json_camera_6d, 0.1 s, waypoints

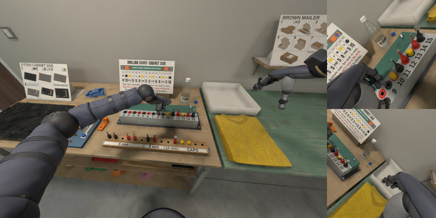R 398 -48 422, 0 75 66, -18 -65 74, 96, tips 15 -12 123, 21 106 124, 4 106 125, -13 107 122, -28 104 102. L -17 17 671, 0 74 67, -45 60 -66, 28, tips 15 -25 124, 21 -68 126, 4 -68 125, -13 -69 122, -28 -71 109. Base. Camera 580, 0 -75 -66
{"right": {"position": [0.398, -0.048, 0.422], "rotation": [-0.984, 0.117, -0.136, -0.179, -0.650, 0.739], "gripper": 0.096, "thumb": [0.015, -0.012, 0.123], "index": [0.021, 0.106, 0.124], "middle": [0.004, 0.106, 0.125], "ring": [-0.013, 0.107, 0.122], "little": [-0.028, 0.104, 0.102]}, "left": {"position": [-0.017, 0.017, 0.671], "rotation": [0.891, 0.303, -0.339, -0.455, 0.595, -0.662], "gripper": 0.028, "thumb": [0.015, -0.025, 0.124], "index": [0.021, -0.068, 0.126], "middle": [0.004, -0.068, 0.125], "ring": [-0.013, -0.069, 0.122], "little": [-0.028, -0.071, 0.109]}, "base": [0.000, 0.000, 0.000]}

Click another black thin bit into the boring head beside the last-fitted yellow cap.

{"right": {"position": [0.397, -0.049, 0.422], "rotation": [-0.984, 0.119, -0.135, -0.179, -0.650, 0.739], "gripper": 0.096, "thumb": [0.015, -0.012, 0.123], "index": [0.021, 0.106, 0.124], "middle": [0.004, 0.106, 0.125], "ring": [-0.013, 0.107, 0.122], "little": [-0.028, 0.104, 0.102]}, "left": {"position": [-0.070, 0.034, 0.654], "rotation": [0.890, 0.301, -0.342, -0.455, 0.590, -0.667], "gripper": 0.029, "thumb": [0.015, -0.025, 0.125], "index": [0.022, -0.069, 0.126], "middle": [0.004, -0.068, 0.125], "ring": [-0.013, -0.069, 0.121], "little": [-0.028, -0.071, 0.109]}, "base": [0.000, 0.000, 0.000]}
